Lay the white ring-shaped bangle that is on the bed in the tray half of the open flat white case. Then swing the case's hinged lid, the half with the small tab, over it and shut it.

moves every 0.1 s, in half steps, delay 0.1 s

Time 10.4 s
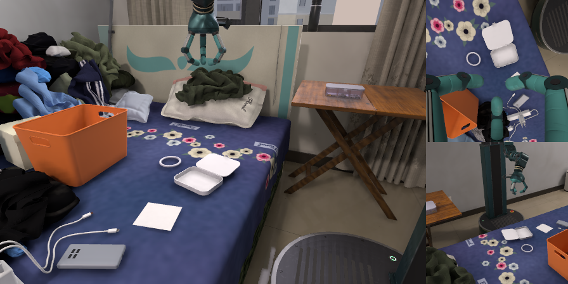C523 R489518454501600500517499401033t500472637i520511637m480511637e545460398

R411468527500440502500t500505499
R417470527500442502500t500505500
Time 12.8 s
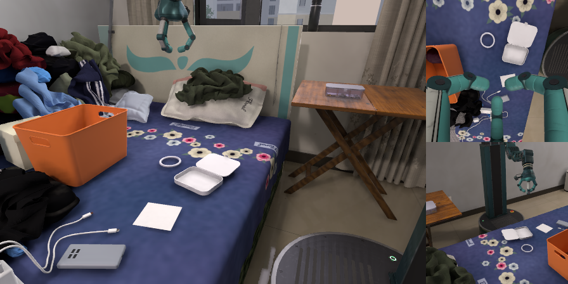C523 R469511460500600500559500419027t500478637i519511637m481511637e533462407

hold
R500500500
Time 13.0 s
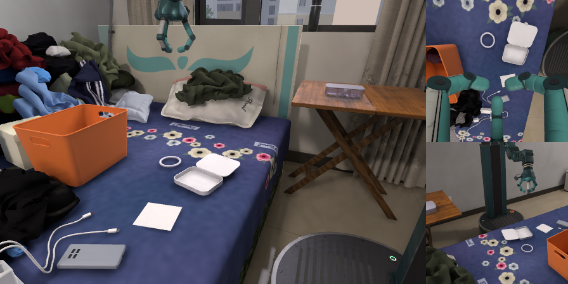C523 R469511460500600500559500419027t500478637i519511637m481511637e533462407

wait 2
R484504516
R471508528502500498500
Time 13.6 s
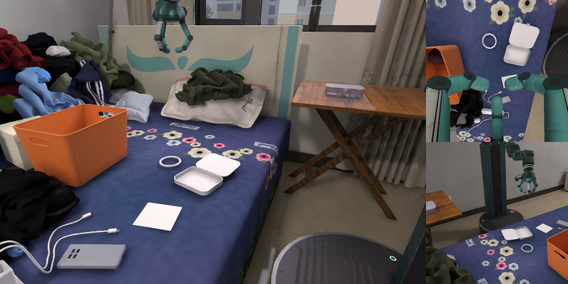C523 R466512464501600500559500419027t500478637i519511637m481511637e529453411

hold
hold
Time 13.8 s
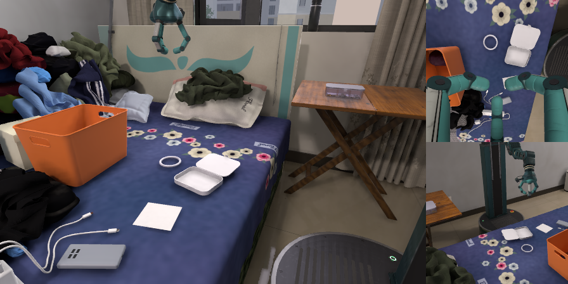C523 R465512464501600500559500419027t500478636i519511637m481511637e529453411

hold
hold
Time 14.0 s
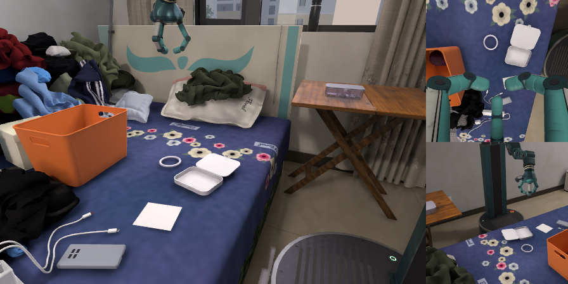C523 R465512464501600501559500419027t500478636i519511637m481511637e529453411

R500504500e500506500
R500510500e500512500
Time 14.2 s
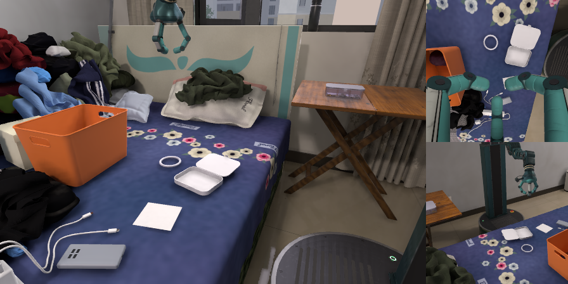C523 R465512464501600501559500419027t500478636i519511637m481511637e529454411

R502516500e500518500
R500522500e500524500
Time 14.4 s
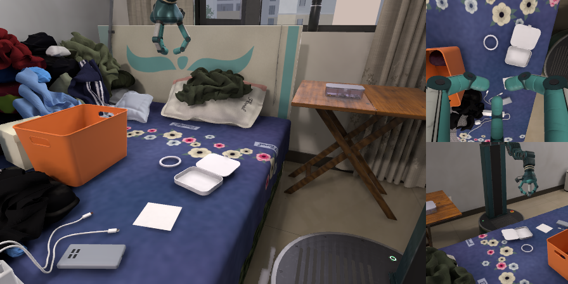C523 R465514464501600501559500419027t500478636i519511637m481511637e529455411

R500530500e500530500
R500536500e500538500
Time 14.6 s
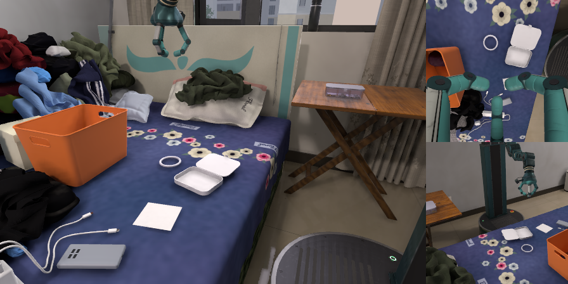C523 R465516464501600501559500419027t500478636i519511637m481511637e529459411

R500542500e500542500
R500548500e500544500
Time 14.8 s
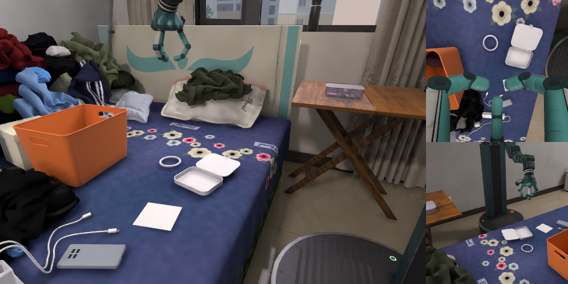C523 R465520464501600501559500419027t500478636i519511637m481511637e529463411

R500552500e500542500
R500548500e500540500
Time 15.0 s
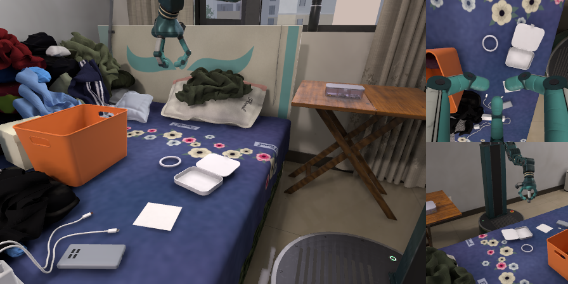C523 R465526464501600500559500419027t500478636i519511637m481511637e529467411

R500544500e500540500
R500540500e500540500
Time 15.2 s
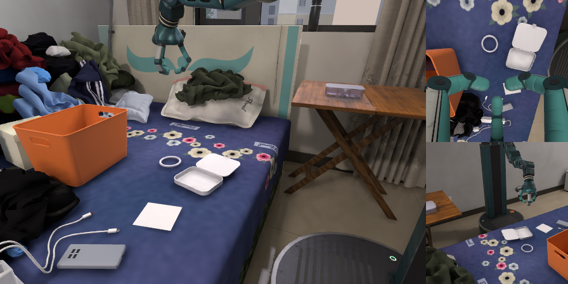C523 R465531464501600501559500419027t500478636i519511637m481511637e529471411

R500540500e500540500
R500538500e500540500
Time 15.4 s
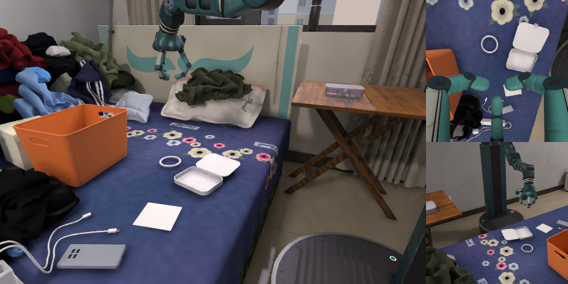C523 R465535464501600501559500419027t500478636i519511637m481511637e529476411

R500540500e500540500
R500540500e500540500
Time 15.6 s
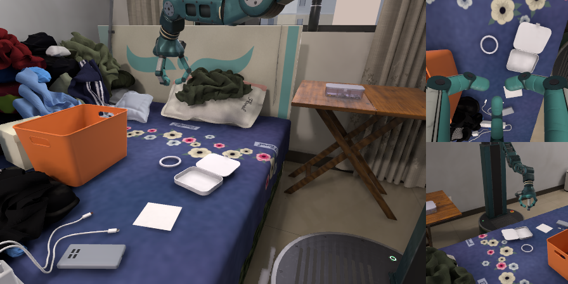C523 R465539464501600501559500419027t500478636i519511637m481511637e529480411

R500538500e500540500
R500536500e500540500
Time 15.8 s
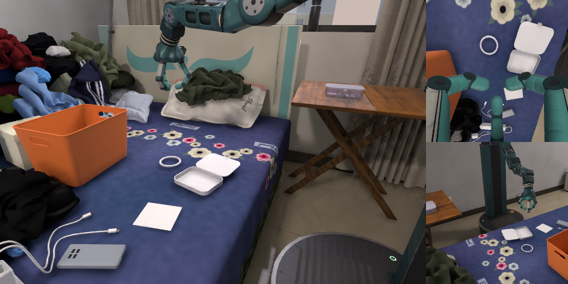C523 R465544464501600501559500419027t500478636i519511637m481511637e529484411

R500538500e500540500
R500540500e500540500
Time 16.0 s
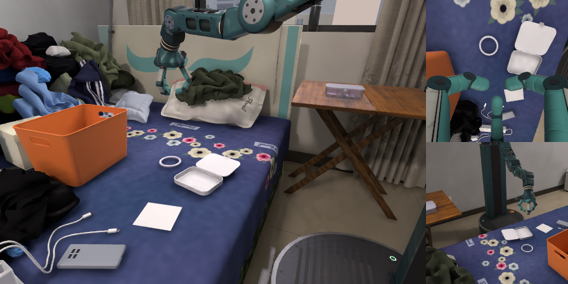C523 R465547464501600501559500419027t500478636i519511637m481511637e529488411

R500540500e500540500
R500540500e500540500
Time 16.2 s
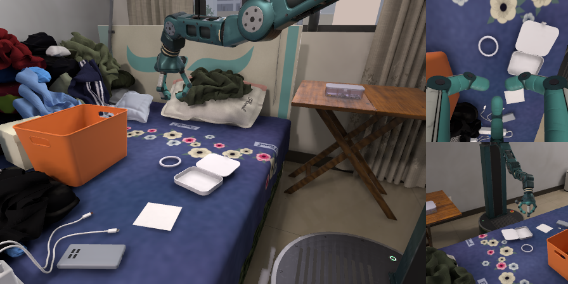C523 R465552464501600500559500419027t500478636i519511637m481511637e529492411

R500540500e500540500
R500542500e500540500
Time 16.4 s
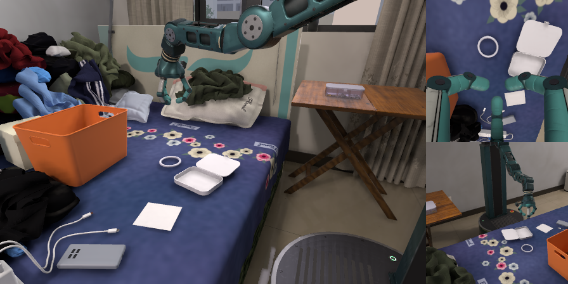C523 R465556464501600501559500419027t500478636i519511637m481511637e529497411

R500540500e500540500
R500540500e500540500
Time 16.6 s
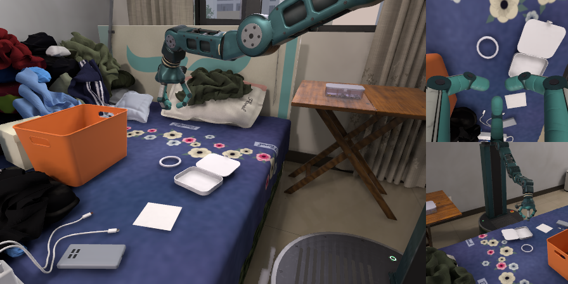C523 R465560464501600501559500419027t500478636i519511637m481511637e529501411

R500540500e500540500
R500542500e500540500
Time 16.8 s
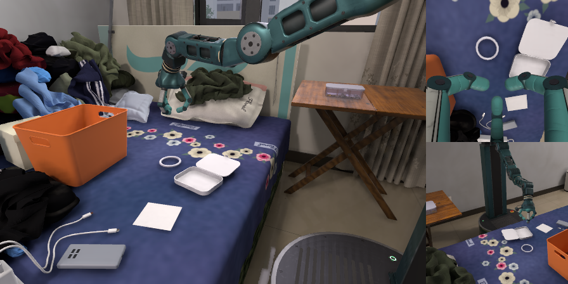C523 R465564464501600501559500419027t500478636i519511637m481511637e529505411

R500538500e500542500
R500540500e500542500
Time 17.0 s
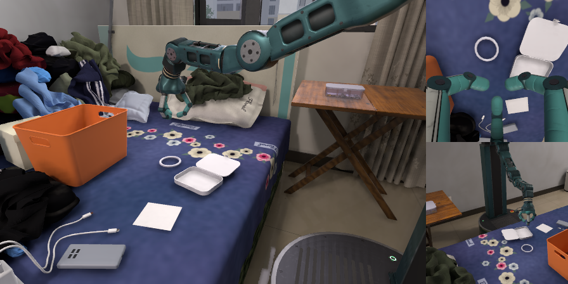C523 R465569464501600501559500419027t500478636i519511637m481511637e529509411

R500542500e500542500
R500542500e500542500
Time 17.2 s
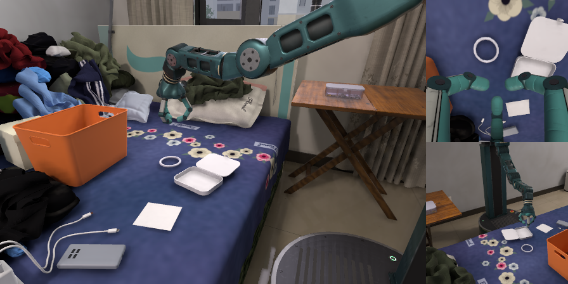C523 R465573464501600500559500419027t500478636i519511637m481511637e529514411

R500542500e500542500
R500540500e500542500
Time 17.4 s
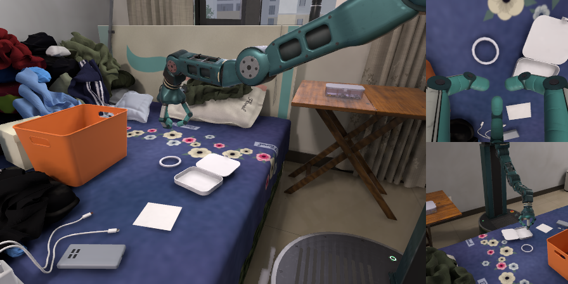C523 R465577464501600501559500419027t500478636i519511637m481511637e529518411

R500542500e500542500
R500540500e500542500
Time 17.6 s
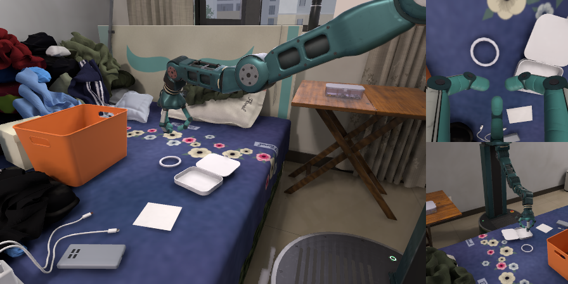C523 R465582464501600501559500419027t500478636i519511637m481511637e529523411

R500542500e500542500
R500542500e500542500
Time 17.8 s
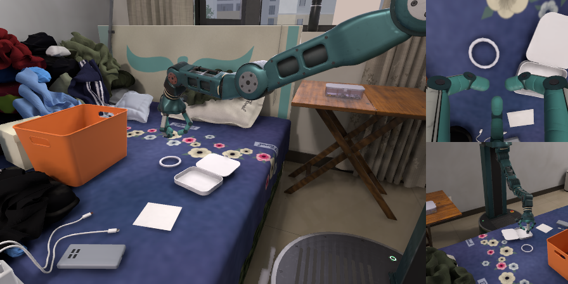C523 R465586464501600501559500419027t500478636i519511637m481511637e529527411

R500542500e500542500
R500540500e500542500
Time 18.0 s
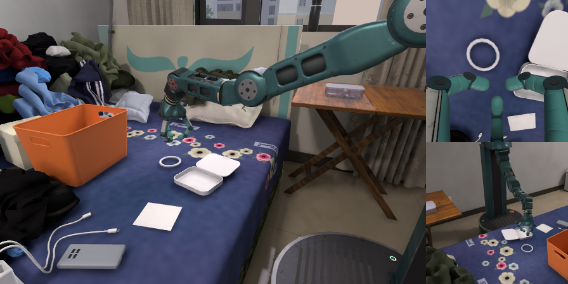C523 R465591464501600501559500419027t500478636i519511637m481511637e529531411

R500542500e500542500
R500542500e500542500
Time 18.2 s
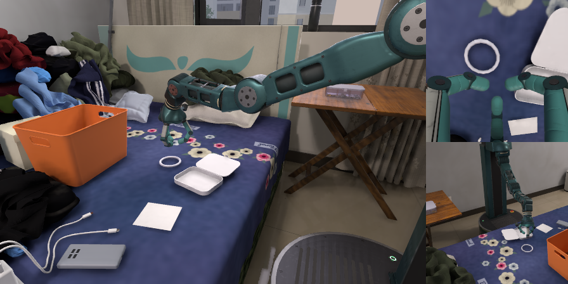C523 R465595464501600501559500419027t500478636i519511637m481511637e529536411

R500542500e500542500
R500540500e500542500
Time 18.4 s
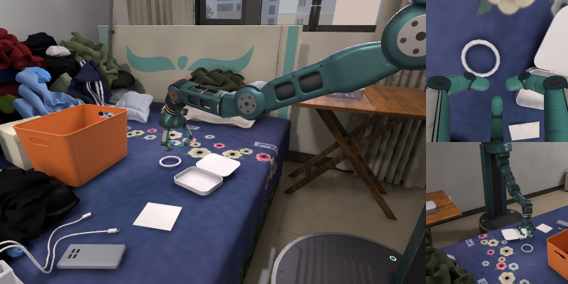C523 R465599464501600501559500419027t500478636i519511637m481511637e529540411

R500542500e500542500
R500540500e500544500
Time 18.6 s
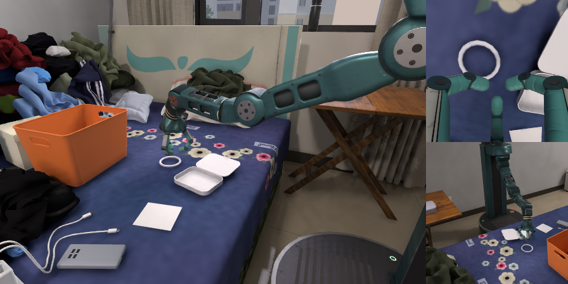C523 R465604464501600501559500419027t500478636i519511637m481511637e529545411

R500536500e500544500
R500528498e500542500
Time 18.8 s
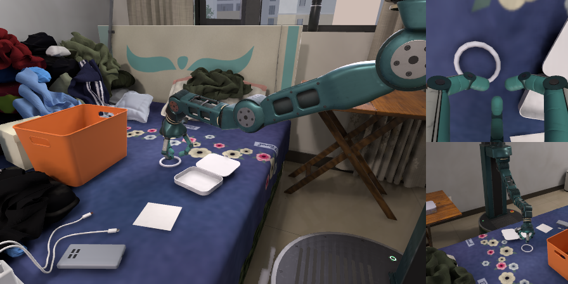C523 R465608464501600501559500419027t500478636i519511637m481511637e529549411

R500522500e500530500
R500516500e500518500
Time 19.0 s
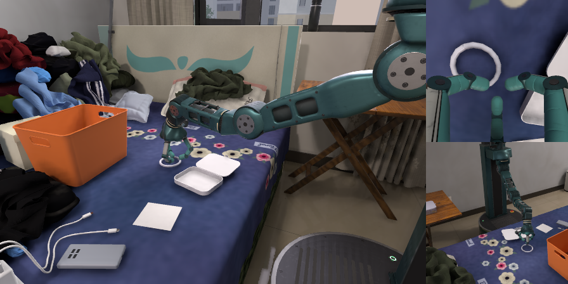C523 R465611464500600501559500419027t500478636i519511637m481511637e529553411

R500508500
hold
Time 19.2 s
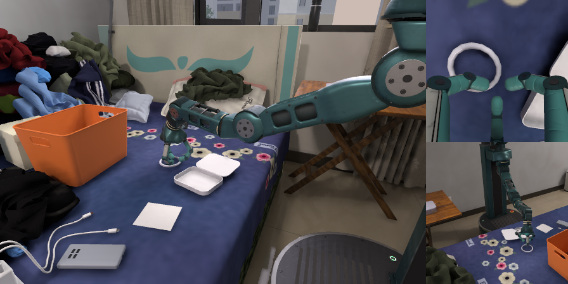C523 R465612464501600501559500419027t500478636i519511637m481511637e529554411

hold
R500506500
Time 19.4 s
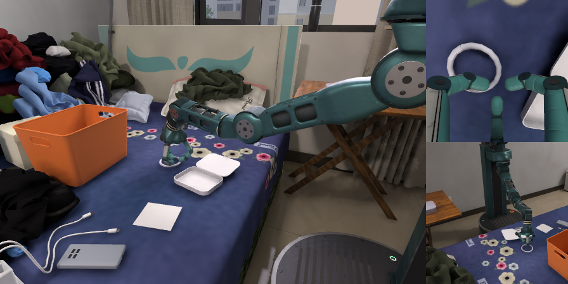C523 R465612464500600501559500419027t500478636i519511637m481511637e529554411

R500510500
R500512500
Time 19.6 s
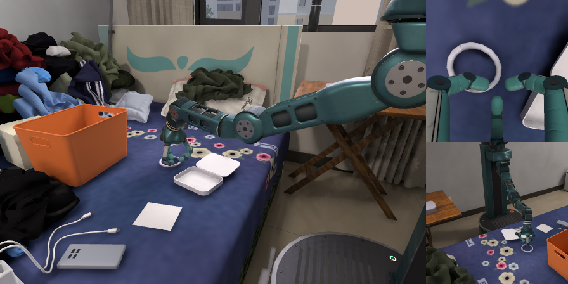C523 R465613464501600500559500419027t500478636i519511637m481511637e529553411

R500512500498500502500
R500512500
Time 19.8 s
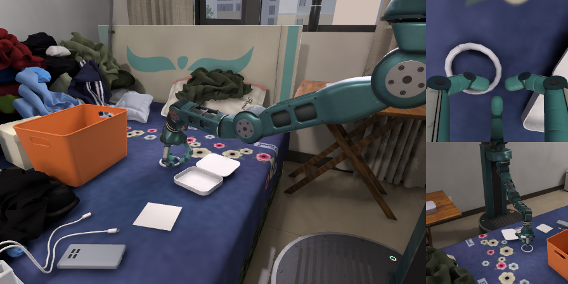C523 R465614464501600500559500419027t500478636i519511637m481511637e529553411

R502512500
R500512500
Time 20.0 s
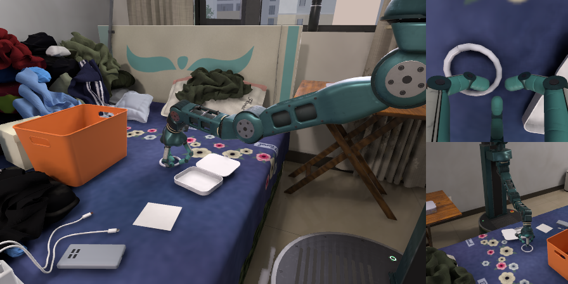C523 R465615464500600500559500419027t500478636i519511637m481511637e529554411

R500512500
R500512500
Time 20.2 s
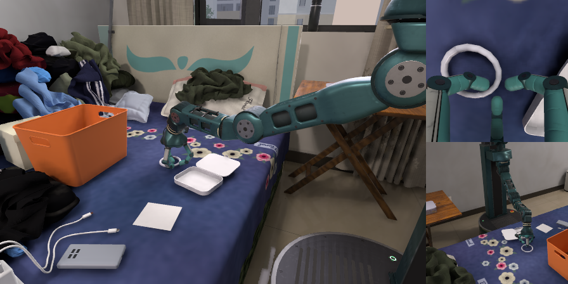C523 R465616464500600500559500419027t500478636i519511637m481511637e529553411

R500512500
R500512500
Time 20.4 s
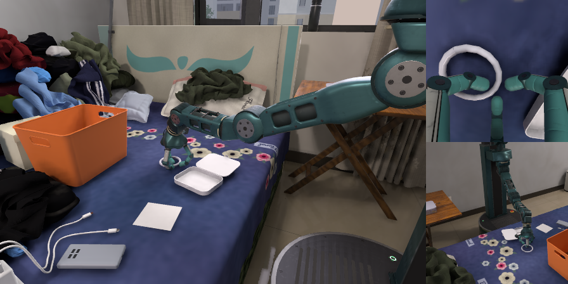C523 R465618464500600500559500419027t500478636i519511636m481511637e529553411

R500514498
R500500500
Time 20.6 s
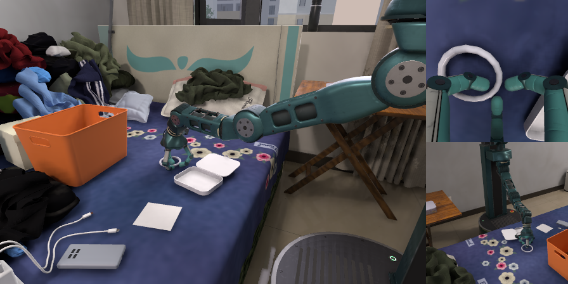C523 R465618464499600500559500419027t500479636i519511636m481511636e529553411

hold
hold
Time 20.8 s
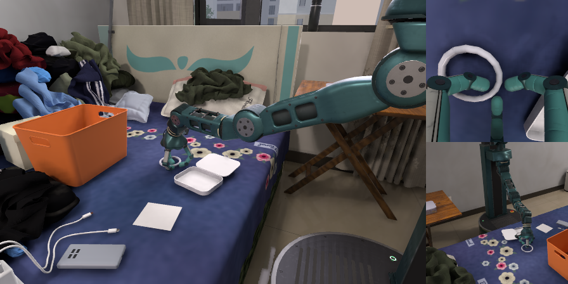C523 R465617464500600500559500419027t500478636i519511636m481511636e529553411

hold
hold
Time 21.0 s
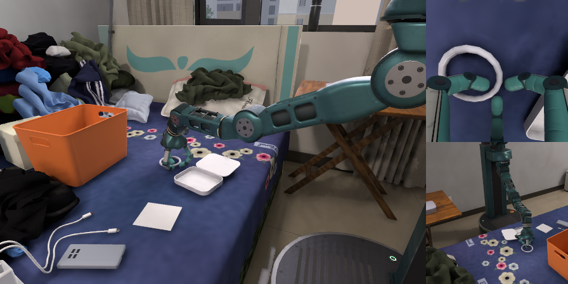C523 R465617464500600500559500419027t500478636i519511636m481511636e529553411

hold
Rt500504500i496498500m504498500
hold
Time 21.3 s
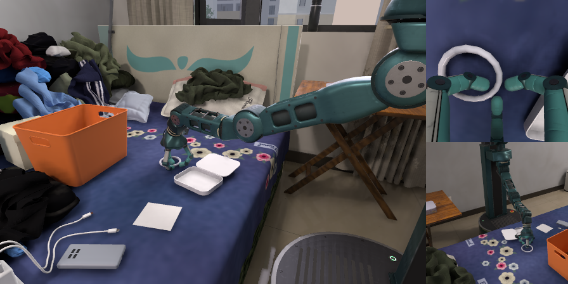C523 R465617464500600500559500419026t500479636i518511636m481511637e529553411

R500502498t500504500i496498500m504497500
Rt500504500i496498500m504497500
